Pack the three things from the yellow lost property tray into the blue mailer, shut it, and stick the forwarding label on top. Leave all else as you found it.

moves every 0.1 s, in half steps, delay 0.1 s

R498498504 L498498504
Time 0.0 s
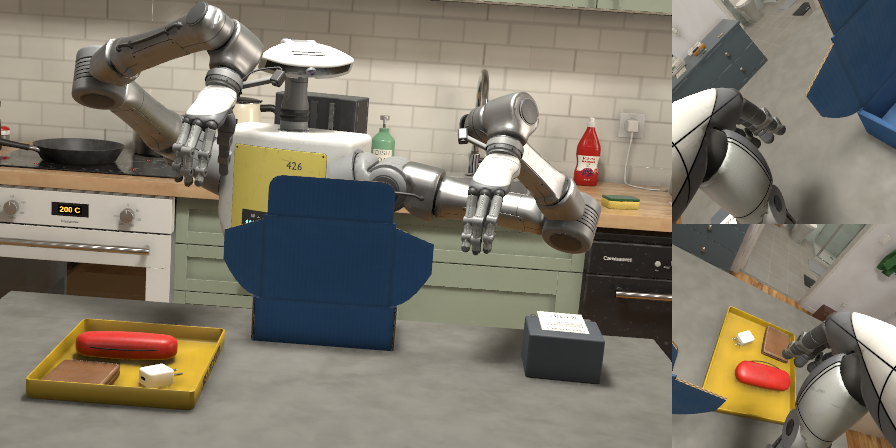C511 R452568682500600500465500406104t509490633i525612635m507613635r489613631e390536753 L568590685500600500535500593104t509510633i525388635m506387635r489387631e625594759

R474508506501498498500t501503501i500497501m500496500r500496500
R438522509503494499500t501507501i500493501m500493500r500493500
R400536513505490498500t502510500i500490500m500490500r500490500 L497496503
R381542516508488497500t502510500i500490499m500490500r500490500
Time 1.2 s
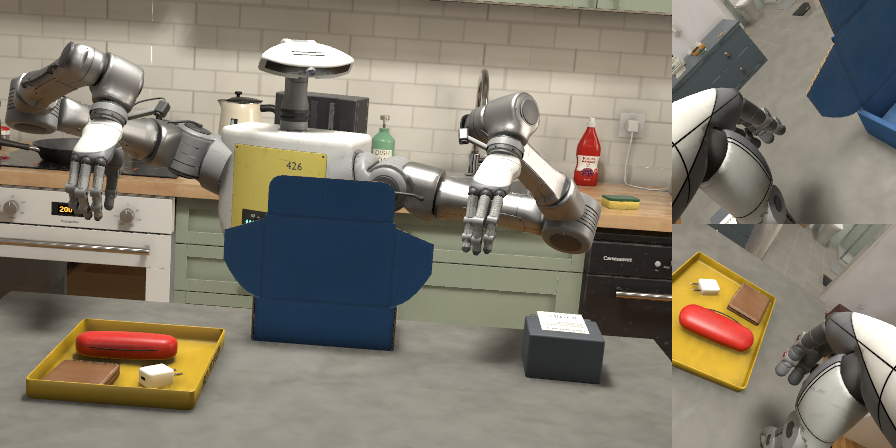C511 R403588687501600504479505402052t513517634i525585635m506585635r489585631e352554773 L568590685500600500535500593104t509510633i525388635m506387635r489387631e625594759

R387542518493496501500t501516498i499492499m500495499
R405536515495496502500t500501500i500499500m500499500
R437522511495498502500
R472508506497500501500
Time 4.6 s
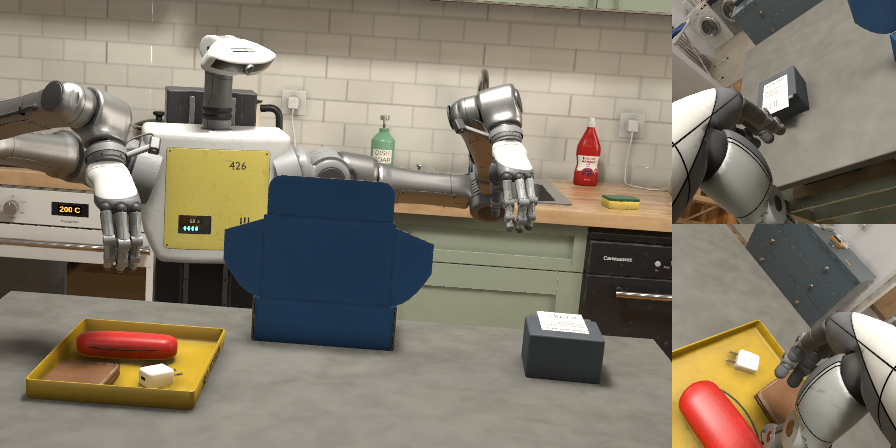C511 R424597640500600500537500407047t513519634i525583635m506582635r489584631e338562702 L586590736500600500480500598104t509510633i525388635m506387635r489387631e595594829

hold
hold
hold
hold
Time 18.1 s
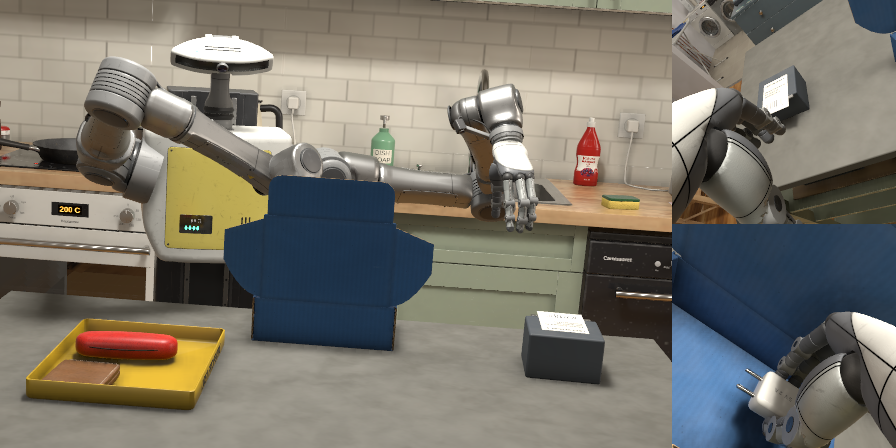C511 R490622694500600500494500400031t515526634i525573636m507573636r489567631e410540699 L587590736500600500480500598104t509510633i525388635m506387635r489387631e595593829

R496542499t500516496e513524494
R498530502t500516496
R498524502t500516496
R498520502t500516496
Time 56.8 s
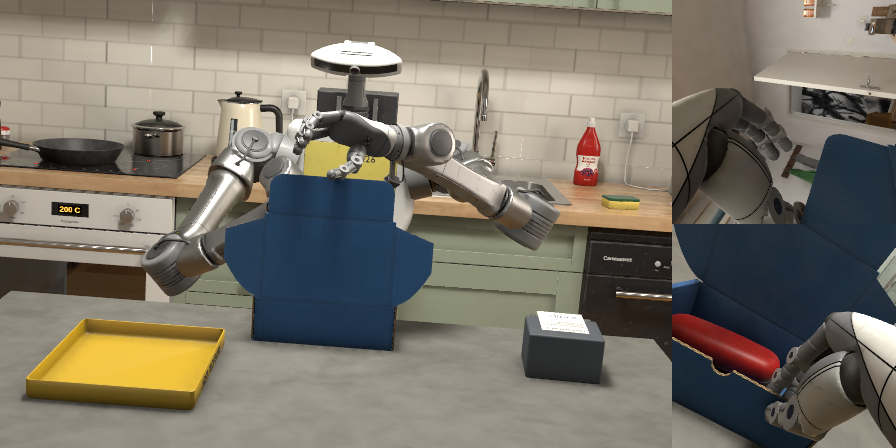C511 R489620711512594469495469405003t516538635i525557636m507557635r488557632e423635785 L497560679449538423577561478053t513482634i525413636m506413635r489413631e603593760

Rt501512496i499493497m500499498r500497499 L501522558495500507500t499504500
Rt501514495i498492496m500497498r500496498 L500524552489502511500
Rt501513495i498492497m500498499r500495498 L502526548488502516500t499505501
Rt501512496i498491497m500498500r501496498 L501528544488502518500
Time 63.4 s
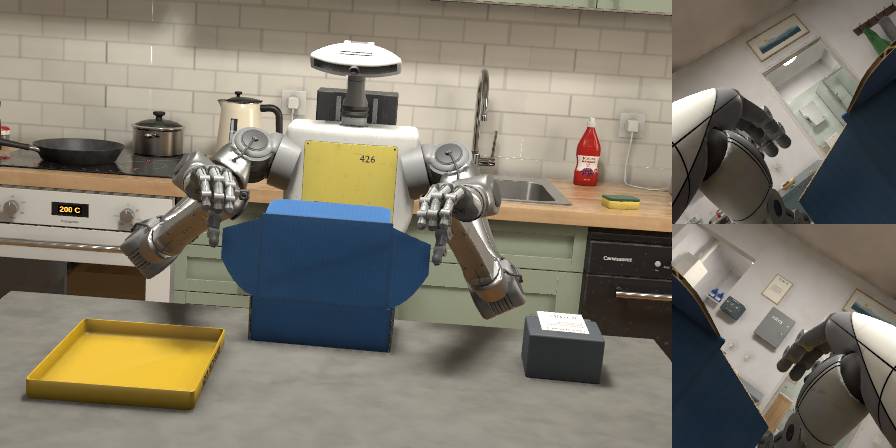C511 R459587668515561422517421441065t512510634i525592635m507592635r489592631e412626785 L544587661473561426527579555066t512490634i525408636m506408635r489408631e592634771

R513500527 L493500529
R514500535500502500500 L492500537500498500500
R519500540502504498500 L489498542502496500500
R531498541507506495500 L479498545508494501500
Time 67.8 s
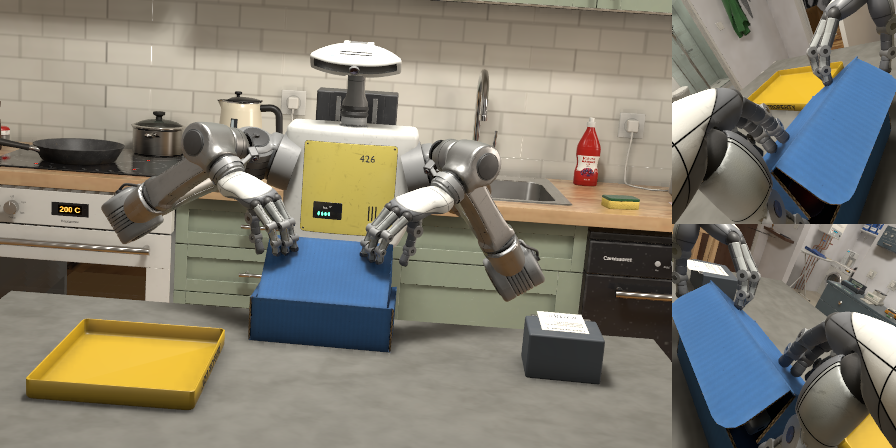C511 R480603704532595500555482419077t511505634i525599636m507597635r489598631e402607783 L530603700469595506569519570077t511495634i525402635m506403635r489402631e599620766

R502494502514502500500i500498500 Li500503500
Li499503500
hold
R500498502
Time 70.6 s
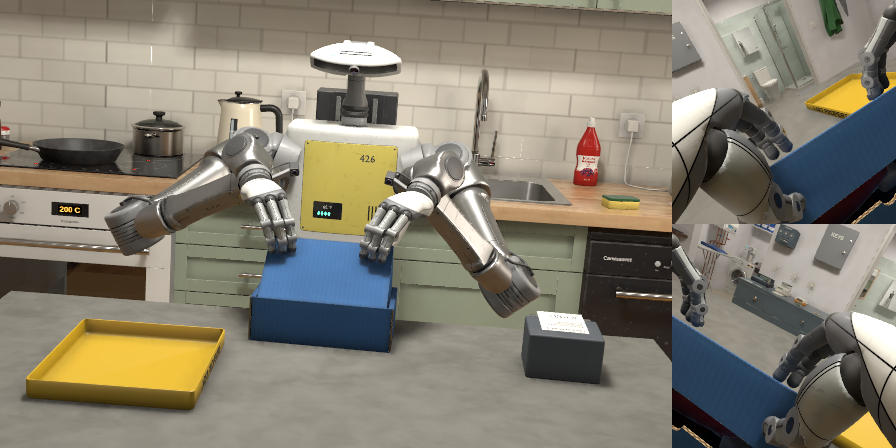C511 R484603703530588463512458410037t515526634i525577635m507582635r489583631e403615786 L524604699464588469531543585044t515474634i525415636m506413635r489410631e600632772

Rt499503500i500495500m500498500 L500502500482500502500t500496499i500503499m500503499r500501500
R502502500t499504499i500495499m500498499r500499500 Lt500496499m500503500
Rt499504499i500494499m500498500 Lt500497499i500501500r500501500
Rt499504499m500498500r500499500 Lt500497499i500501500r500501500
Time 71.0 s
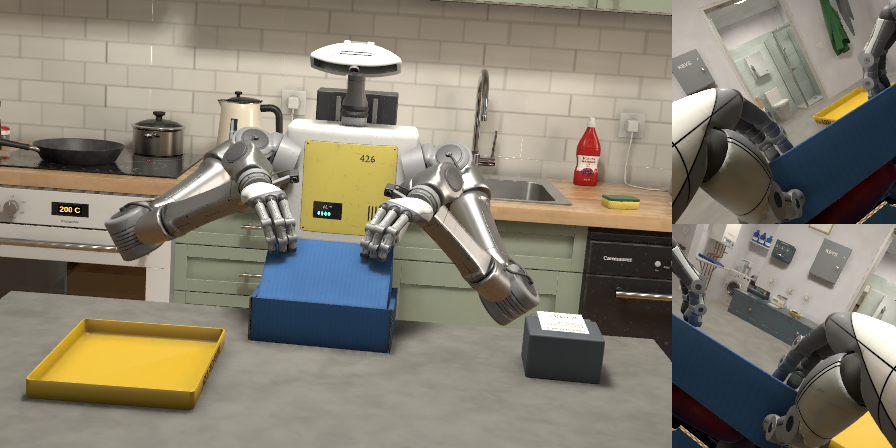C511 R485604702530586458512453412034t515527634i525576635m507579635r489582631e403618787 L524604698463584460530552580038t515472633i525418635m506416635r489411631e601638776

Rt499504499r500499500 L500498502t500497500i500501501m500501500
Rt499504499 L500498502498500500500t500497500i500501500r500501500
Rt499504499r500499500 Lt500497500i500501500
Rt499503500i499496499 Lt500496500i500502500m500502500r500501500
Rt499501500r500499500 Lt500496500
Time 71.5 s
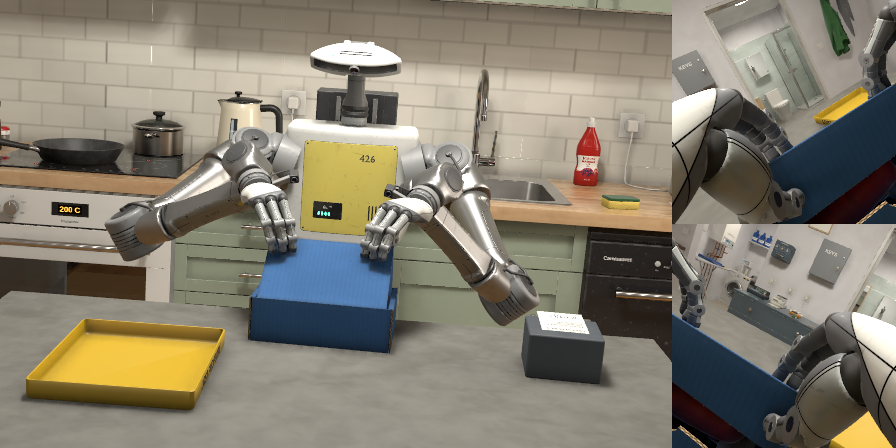C511 R485604702530586458512453412032t515528633i525575635m506578635r489581631e403618787 L524604698463584460530552580036t515471633i524420635m506418635r489413631e601638776

Rt499500500i500497499m500501500 Lt500496499r500501500
Rt499500500i500497500 Lt500495499i500502500m500502500
R501510506494500503500i500499500 L501510506492500501500t500498500i500501500m500501500
R502524516480500504500i499500500m500499500 L502528516476500505500t500501500i500499500m500499500
R502534520476500505500m500499500r500501500 L503538522472502505500m500498500r500499500
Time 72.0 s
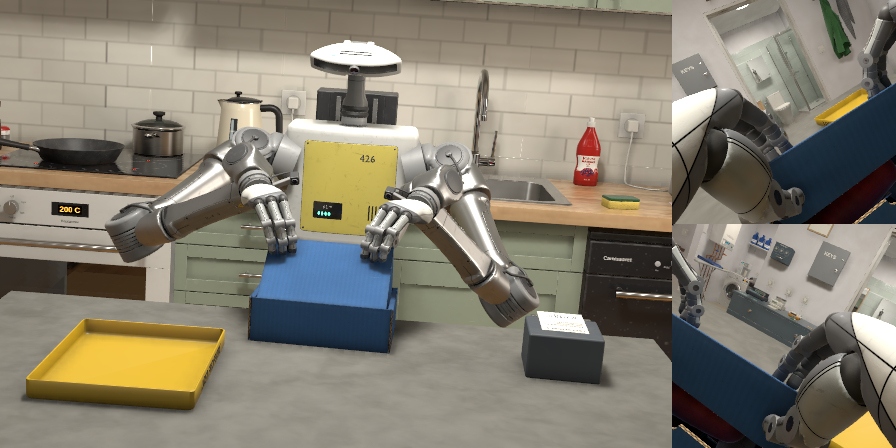C511 R485605703529585456512451414034t515527634i525576635m507578635r489580631e403619788 L524605699462582456530555578034t515471634i525420635m506420635r489413632e601639777

R502532518482500502500t500499500i500501500m500501500r500502500e497544529 L502536520480502502500t500501500i500499500m500498500r500498500
R501522510502500500500m500502500 L501524512500500500500t500501500i500499500m500498500r500497500
R500512504526500497500 L501512506524500497500t500502500m500498500
R500502498542498497500r500499500 L502502500547502492500t499503500i500498500m500496500r500497500
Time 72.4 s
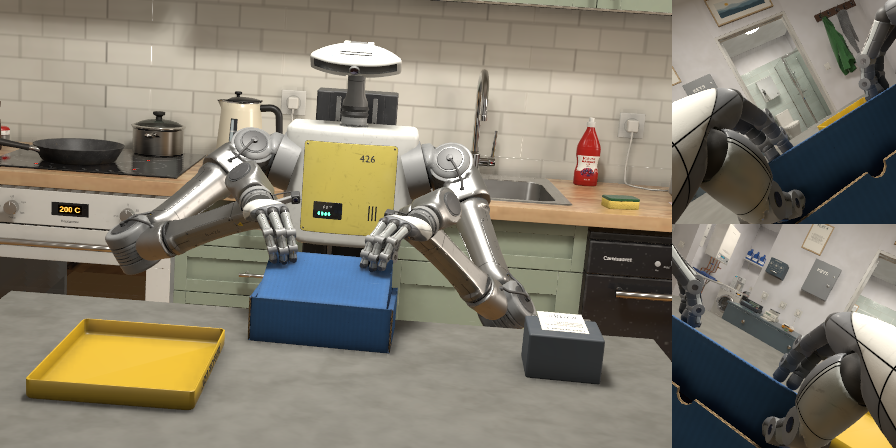C511 R485610705529582451512446417037t514525634i524578635m507579635r489582631e402627793 L525611702461577450529562573039t515473634i525417635m506417635r489411632e602649786

R500502496548494498500r500498500 L503496496563508488500t500503500i500498500r500499500
R498504498544492499500 L503496496563508488500i500498500m500498500
R498508498540494497500 L502502498549506492500i500499500r500502500
R500510500534498498500t501503499 L500508500535502494500t500499500i500501500m500501500r500503500
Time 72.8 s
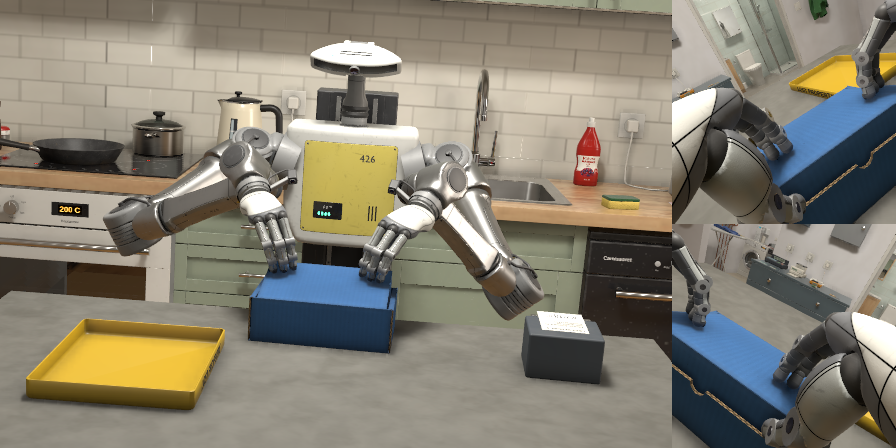C511 R485612706532593479515474405038t514524634i524577635m507580635r489580631e402616787 L525612702465593487536526590046t514476634i525415635m506413635r489410632e602634774

R500514500528500499500 L500512500528500497500i500503500r500503500
R500518500520500498500m500499500 L500516500520500498500m500502500r500503500
R500520500512500499500m500498500 L500522500512500499500m500502500
R500516500t500499501r500499500 L500518502m500502500r500503500
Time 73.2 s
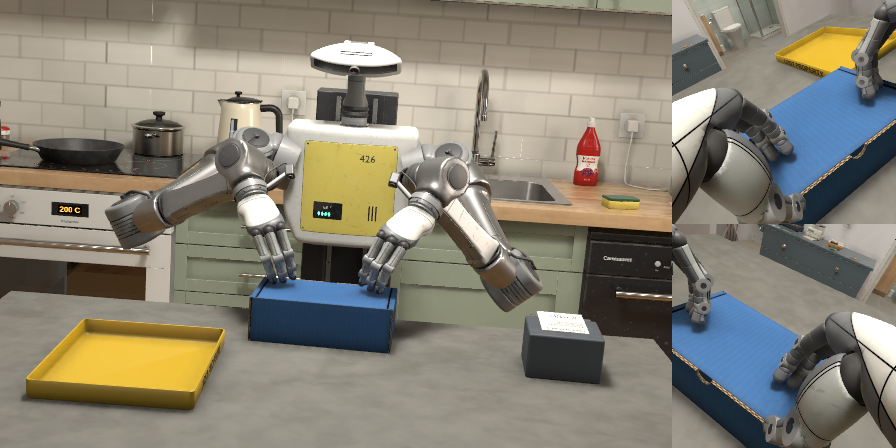C511 R485615706533594497515491402035t515527633i524577635m507579635r489580631e403611784 L525615702467594504537509593043t514475634i525418635m506414635r489412631e600628770

R502512502 L500514504m500502500r499503500
Lm500502500r499505501
Rr499498501 Lm500502500r499506501
Rr499498501 Lr499507501
R500494502 L500496500i500503500m500502500r499504500
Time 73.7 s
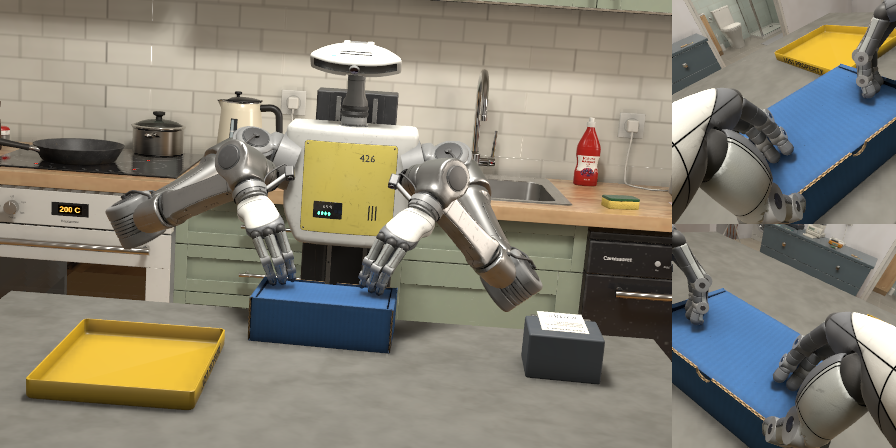C511 R485616706533594496515491402036t514526634i524577635m506578635r490581631e403612784 L525616703468595503537510593041t514475634i525418635m506417635r489411631e600629770

R500468502r498498501 L502466500t500498500i500507500m500505500r499507500
R492444503502500502500 L526444501498496500500i500509500m500508500r500509500
R477434507501502508500t500498500i500501500m500501500r500500499 L567438504486492502500t500498500i500505500m500504500r500509500
R465446510500502514500r501501500 L605456503478488501500t500498500i500504500m500504500
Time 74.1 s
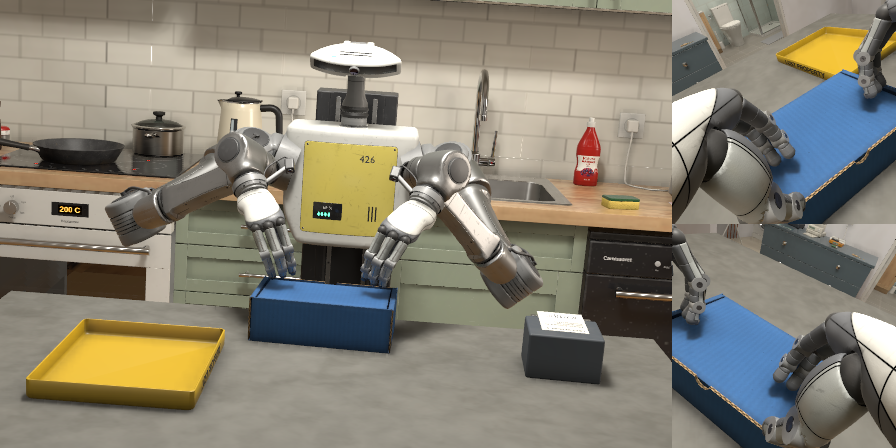C511 R484611706532595498515492401036t514526634i524577635m506578635r488579632e403608782 L527611702468595503536509593034t515474634i525424635m506422635r489418631e600625768

R459464509500502516500t500498500r501501500 L627476499474486501500m500504500r500505500
R455478508502502518500 L629488496472486499500t500502500i500501500m500499500r500504500
R451482508502502518500t500499500 L625492497471486497500t500495499i500503499m500501500
R447480511502502518500 L609492499475486497500t500500501i500501500r500501500e554526550
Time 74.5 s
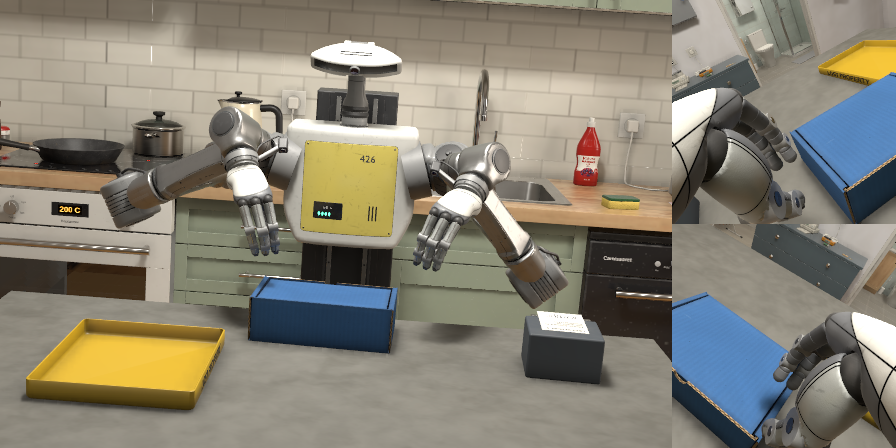C511 R475603707522597498514494401039t514524634i524578635m507579635r489580632e400599783 L551604701468593483527526593029t515472634i525428635m506427635r489426631e616628777

R441478511502504520500 L587494499481488496500t500501500m501500500r500501500
R437476510503506522500 L580494498483488494500t500493498i500504499m500502499
R435474510503506522500 L594494497479486493500t500499500i500499500m500501500
R447480511502504518500 L613492498477482491500t500497500i500501500
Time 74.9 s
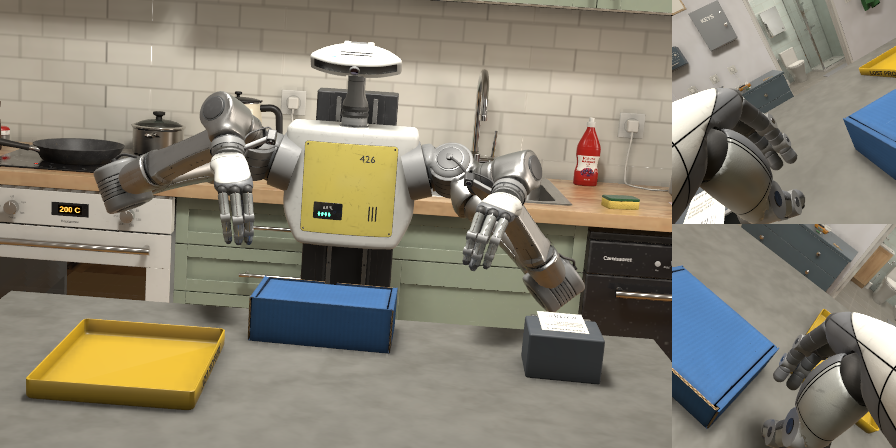C511 R463599709508600499512498401039t514523634i524578635m507579635r489580632e396593785 L571603700473590467520539590026t515470633i525430635m507427635r489428631e627632786

R473488507501502510500 L623492497474480489500t500492498i500504499m500502499
L622496493476480485500t500501500i500498500m500501500
L615510484478482485500t499504501
L586526475482486488500i500496501
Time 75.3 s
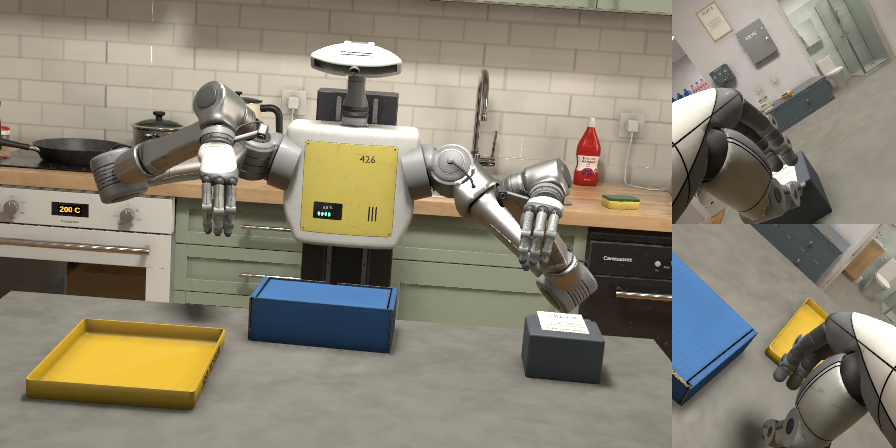C511 R456596710500600500510500401039t514523634i524578635m507579635r489580632e393589786 L596601698485585449512553584017t516464632i525432634m506429634r489428631e636635798

L543546469
L510544471496496499500
L498526484
R498498502
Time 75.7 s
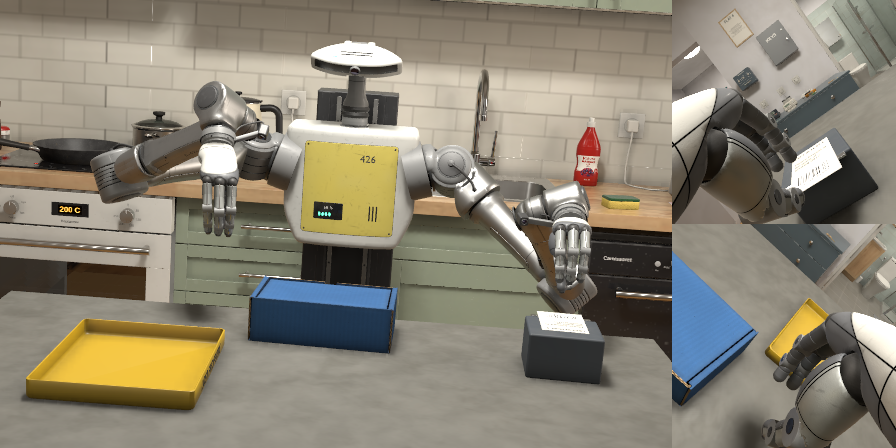C511 R456596710500600500510500401039t514523634i524578635m507579635r489580632e394589786 L608609691492581442510559580025t515470634i525428635m506429635r489428631e637640804

hold
hold
hold
hold
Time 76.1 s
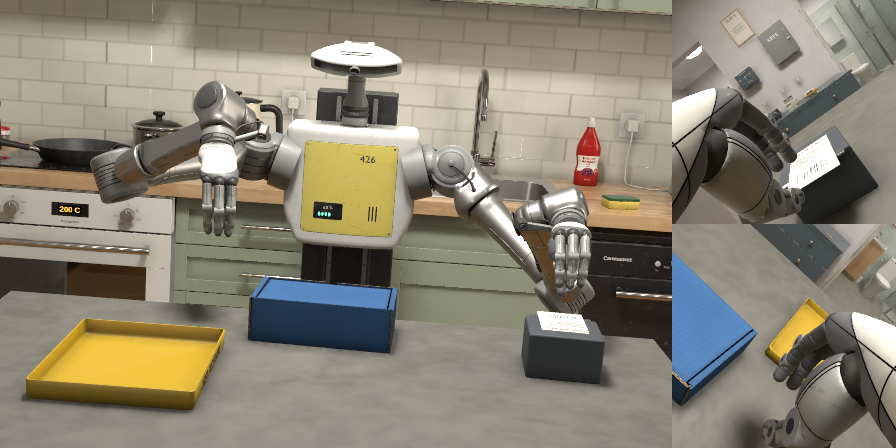C511 R456596710500600500510500401039t514523634i524578635m507579635r489580632e394589786 L608610691493581441509559580025t515470634i525428635m506429635r489428631e636641804

L496496502
hold
L498496502
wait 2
L495526491488500501500
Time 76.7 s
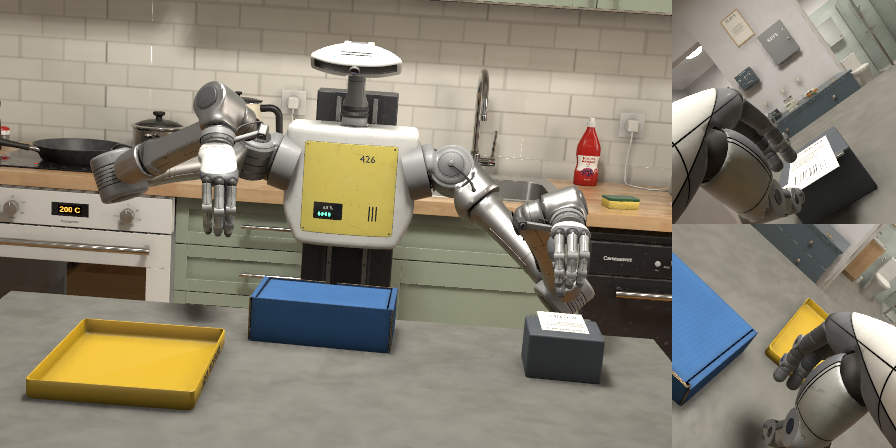C511 R456596710500600500510500401039t514523634i524578635m507579635r489580632e394589786 L607609691493581441509559580025t515470634i525428635m506429635r489428631e636641803

L489552479478500503500
L488554467480500502500
L489532461486500500500
L491512459
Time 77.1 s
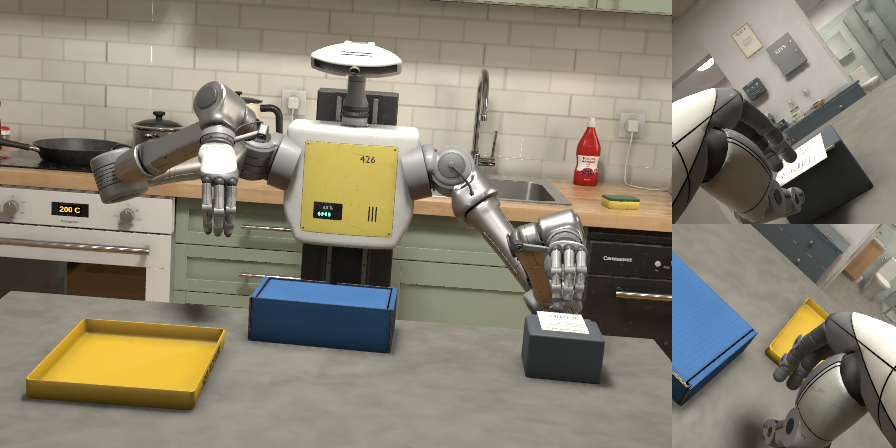C511 R456596710500600500510500401039t514523634i524578635m507579635r489580632e394589786 L606617686492574433509567574025t515470634i525428635m506429635r489428631e630649806

L493502463
L497498478
L499498494
hold
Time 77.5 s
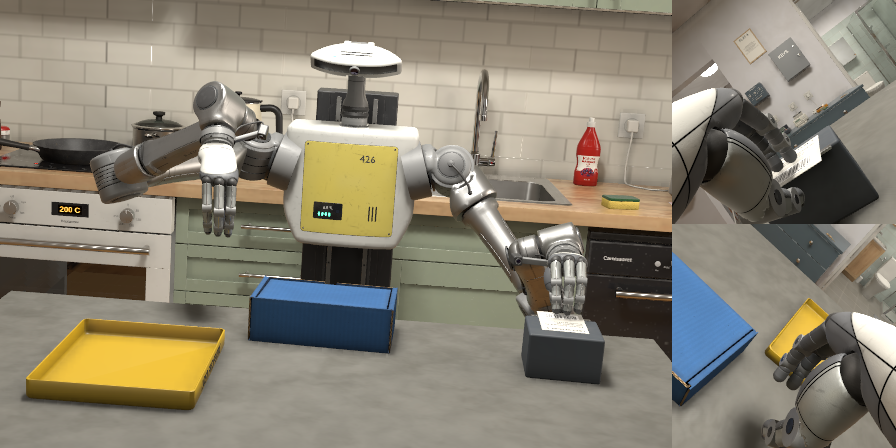C511 R456596710500600500510500401039t514523634i524578635m507579635r489580632e394589786 L605619679492572431509569572025t515470634i525428635m506429635r489428631e626649802

hold
hold
L498496502t500498500i500501500m500501500r500501500
L498494500t501495500i500505500m500504500r500505500
L498492500
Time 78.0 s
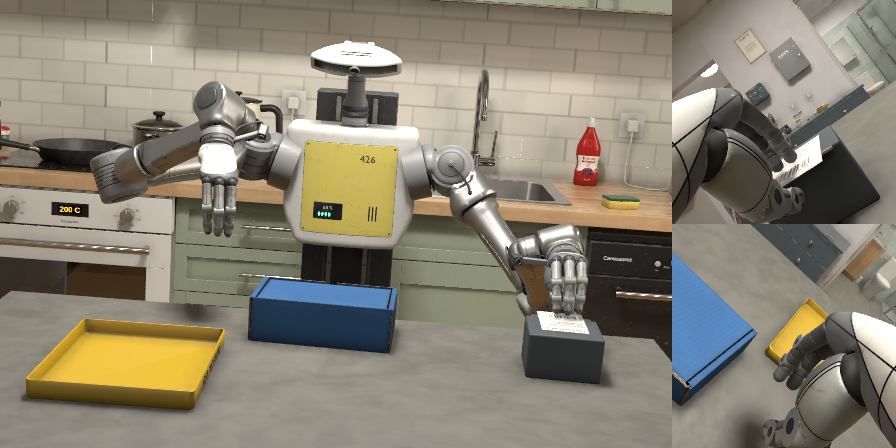C511 R456596710500600500510500401039t514523634i524578635m507579635r489580632e394589786 L605619679492572431509569572024t515469634i525429635m506429635r489429631e626649802

L500492502t501496500i500505500m500504500r500505500
L500492502t501497500i500505500m500504500r500505500
L500492502t500497500i500505500m500504500r500505500
L498492502t500497500i500505500m500504500r500505500
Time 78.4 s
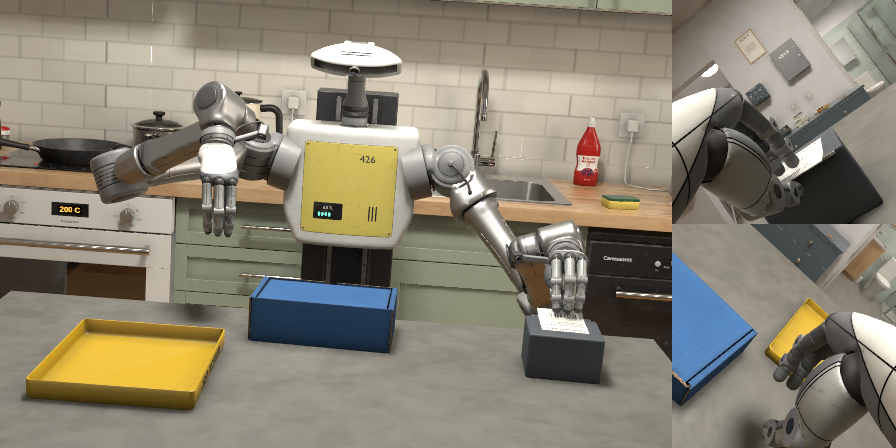C511 R456596710500600500510500401039t514523634i524578635m507579635r489580632e394589786 L605617678492572431509569572012t516464634i525436635m506435635r489436631e626649802

L498490502t501497500i500505500m500504500r500505500
L500490500t501496500i500505500m500504500r500505500
L500490500i500506500m500504500r500505500
L500488500t501497500m500504500
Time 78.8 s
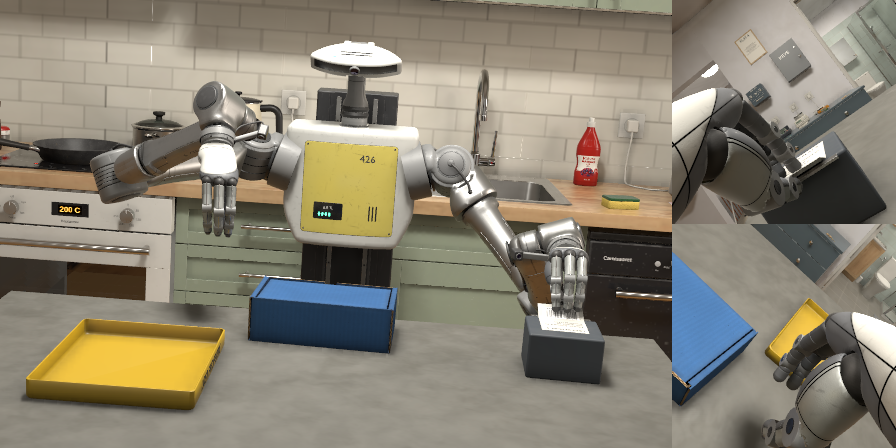C511 R456596710500600500510500401039t514523634i524578635m507579635r489580632e394589786 L605616678492572431509569572003t517460634i525442636m506440635r489442631e626648801

L498482500t500501500i500501499m500504500
L498472498t500496498i499504498m500500499r500504500
L498460498t501487496i498508497m500501499
L500446496t502480493i497512496m500503498
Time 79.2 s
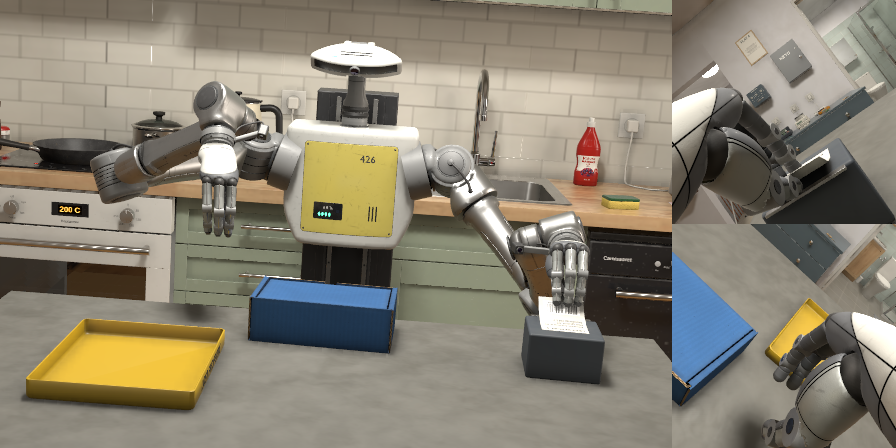C511 R456596710500600500510500401039t514523634i524578635m507579635r489580632e394589786 L604612677492572431509569572000t517459634i525444635m506443634r489446632e627646799

L500434496t502481493i498512495m500505498
L498428496t501482493i498513495m500506497r500501500
L496428497t501482493
L486430500498506500500t501482493
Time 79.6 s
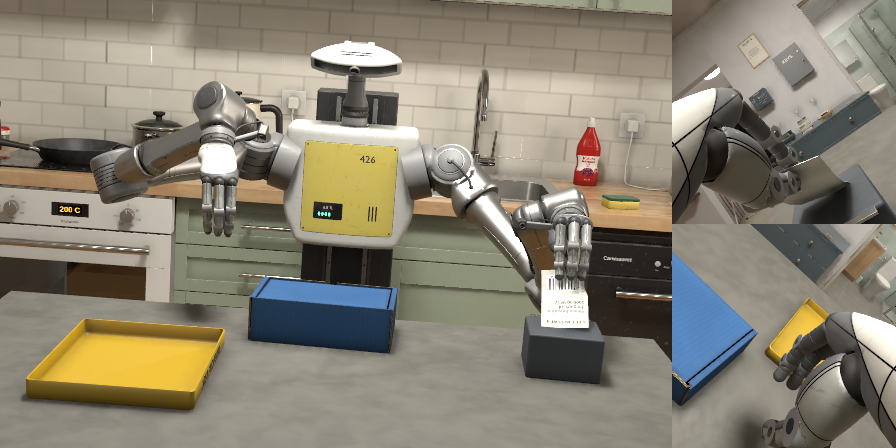C511 R456596710500600500510500401039t514523634i524578635m507579635r489580632e394589786 L604599676492572431509569572000t517457634i526447635m507442635r489448631e629639794

L470438502498514500500t501482493i496511495
L439458510500528500500t501482493
L411480515500542500500t501482493
L395492517500550500500t501482493e501480488
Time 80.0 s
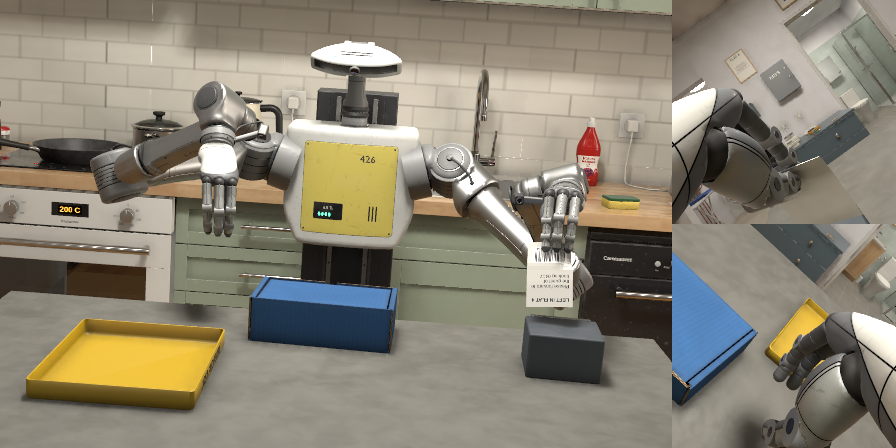C511 R456596710500600500510500401039t514523634i524578635m507579635r489580632e394589786 L595589677483572433519569570000t517456634i526447635m507442635r489449631e630631788

L389494518500552502500t501482493
L387494518500554502500t501482493
L389494516500554502500t501482493m499507497
L391494515500554502500t501482493
